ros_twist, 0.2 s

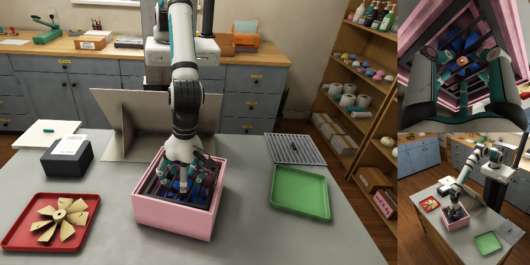R 719 9 100, 5 -2 -100, -37 -93 0, 65, tips 0 -40 146, 35 -12 146, 24 33 147, -24 33 146, -36 -12 146. Base. Camera 1216 -32 599, -82 13 -56, 13 99 5

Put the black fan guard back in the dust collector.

twist: {linear: {x: 0.003, y: 0.001, z: -0.018}, angular: {x: 0.05, y: 0.01, z: -0.04}}
gripper: {position: 0.050}
thumb: {thumb_x: 0.000, thumb_y: 0.000, thumb_z: 0.000}
index: {index_x: 0.000, index_y: 0.000, index_z: 0.000}
middle: {middle_x: 0.000, middle_y: 0.000, middle_z: 0.000}
ring: {ring_x: 0.000, ring_y: 0.000, ring_z: 0.000}
little: {little_x: 0.000, little_y: 0.000, little_z: 0.000}
cmd_vel: {linear: {x: 0.000, y: 0.000}, angular: {z: 0.00}}
